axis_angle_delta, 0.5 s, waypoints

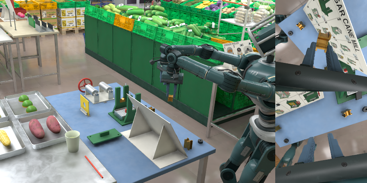R 614 -90 1163, 1 1 -100, 51 -86 0, 31. L 579 192 1203, 1 0 -100, 99 -12 1, 24. Base. Camera 676 1688 1861, 5 -92 -40, -100 -7 3

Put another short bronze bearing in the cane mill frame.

right position: 0.0 0.0 0.0; rotation: -0.28 0.94 -0.21 0.7
left position: 0.0 0.0 0.0; rotation: 0.00 -0.46 0.89 0.5; gripper: 0.0
base: 2.7 -7.5 4.0
